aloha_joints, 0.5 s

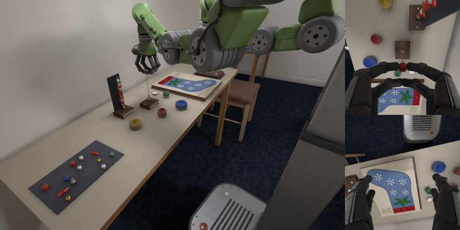R joints 8 -29 93 54 105 165 7, 451 -248 206, 0 0 -100, 0 100 0, 126, tips 18 -74 147, 18 74 147, -18 74 147, -18 -74 147. L joints -19 30 38 42 124 142 -27, 605 17 177, 0 0 -100, 99 16 0, 11, tips 18 14 130, 18 -13 130, -18 -6 129, -18 6 130. Torso joints 727. Base. Camera -62 567 495, 57 -61 -55, -74 -67 -2
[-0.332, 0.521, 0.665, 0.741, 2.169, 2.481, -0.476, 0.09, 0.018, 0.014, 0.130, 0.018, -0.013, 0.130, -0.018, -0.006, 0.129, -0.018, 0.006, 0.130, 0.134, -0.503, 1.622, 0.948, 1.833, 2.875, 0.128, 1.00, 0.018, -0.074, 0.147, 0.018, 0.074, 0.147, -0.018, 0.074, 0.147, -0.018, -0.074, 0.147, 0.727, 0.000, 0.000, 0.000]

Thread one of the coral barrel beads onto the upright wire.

[-0.332, 0.521, 0.649, 0.748, 2.181, 2.466, -0.464, 0.00, 0.018, 0.010, 0.128, 0.018, -0.007, 0.128, -0.018, -0.001, 0.127, -0.018, 0.001, 0.127, 0.134, -0.503, 1.622, 0.948, 1.833, 2.875, 0.128, 1.00, 0.018, -0.074, 0.147, 0.018, 0.074, 0.147, -0.018, 0.074, 0.147, -0.018, -0.074, 0.147, 0.727, 0.000, 0.000, 0.000]
